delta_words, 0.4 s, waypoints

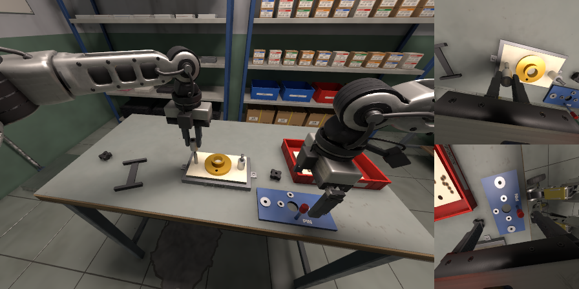R 210 299 196, 0 100 0, -14 0 -99, 110. L -71 276 338, 0 100 0, 99 0 -15, 23. Base. Head 1 40. Camera 400, 0 64 76, 100 0 0

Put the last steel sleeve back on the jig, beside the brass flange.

R right 0 L down 23 close 22 B500500500
